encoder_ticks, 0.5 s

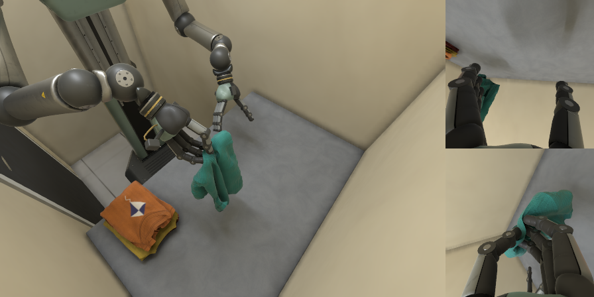R joints 38 23 -31 96 -52 -54 -126, 708 -83 350, 70 28 -66, -48 -50 -72, 0, tips 0 -5 144, 23 15 144, 0 12 151, -23 1 144. L joints 3 16 -8 101 -41 -50 -49, 588 153 171, 60 -30 -74, 32 94 -12, 126, tips 0 76 145, 23 -74 147, 0 -74 147, -23 -74 147. Torso joints 939. Base. Camera 951 -261 785, -41 40 -82, 71 70 -2
2484,2311,1692,3145,1455,1437,614,0,0,-5,144,23,15,144,0,12,151,-23,1,144,2078,2232,1959,3203,1583,1482,1492,126,0,76,145,23,-74,147,0,-74,147,-23,-74,147,939,0,0,2048

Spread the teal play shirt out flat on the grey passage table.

2483,2312,1692,3146,1455,1438,614,0,0,8,137,23,15,144,0,-8,142,-23,0,143,2078,2232,1958,3203,1585,1481,1492,126,0,75,146,23,-73,147,0,-74,147,-23,-73,147,939,0,-9,2079
